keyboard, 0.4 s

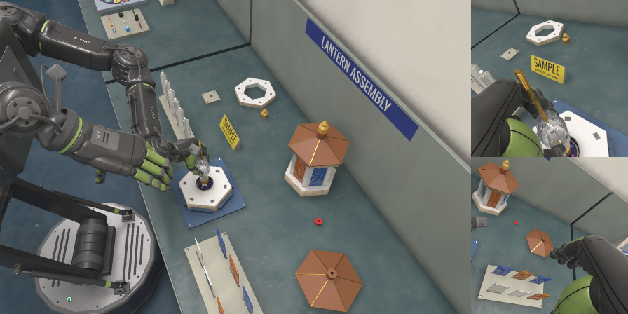R -184 530 362, 0 100 0, 100 0 10, 96, tips 15 -12 123, 21 106 124, 4 106 125, -13 107 122, -28 104 102. L -98 835 601, 35 93 -6, -17 0 -99, 29, tips 15 -26 124, 24 -70 125, 6 -69 124, -9 -40 64, -21 -39 57. Base. Camera 1731, 0 80 61, 100 0 0

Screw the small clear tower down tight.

L> w2 e40 x15 thumb -1 4 2 index 0 0 1 middle 0 0 1 ring -1 0 -3 little 0 -1 -2
